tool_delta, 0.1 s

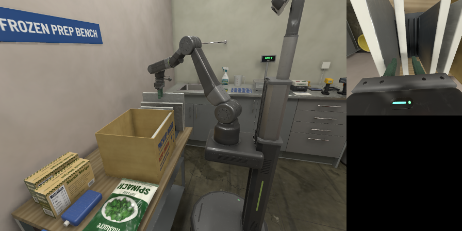R -122 345 1273, -4 100 1, -25 0 -97, 42. Base. Camera 650, -2 38 93, 100 5 0

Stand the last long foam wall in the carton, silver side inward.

R502500533500504500500 B500500500
